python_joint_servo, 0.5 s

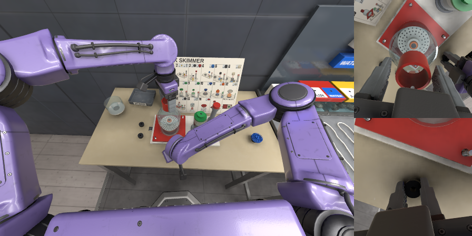R joints 98 21 65 129 -94 -79 113, 341 7 796, 28 13 -95, 42 -91 0, 25. L joints 128 14 61 89 -24 -91 22, 487 16 994, 0 0 -100, -91 -42 1, 68. Torso joints 679. Base. Head -3 54. Camera 124 -4 1385, 59 -3 -81, -5 -100 0
right.servo_j([1.718, 0.361, 1.139, 2.246, -1.647, -1.385, 1.971])
right.gripper.move(0.025)
left.servo_j([2.242, 0.248, 1.070, 1.550, -0.418, -1.596, 0.386])
left.gripper.move(0.068)
torso.move(0.679)
base.move(0.000, 0.000, 0.000)
head.move(-0.051, 0.943)

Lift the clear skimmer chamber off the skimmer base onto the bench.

right.servo_j([1.717, 0.361, 1.138, 2.245, -1.649, -1.385, 1.971])
right.gripper.move(0.050)
left.servo_j([2.236, 0.246, 1.065, 1.559, -0.432, -1.577, 0.384])
left.gripper.move(0.028)
head.move(-0.050, 0.943)
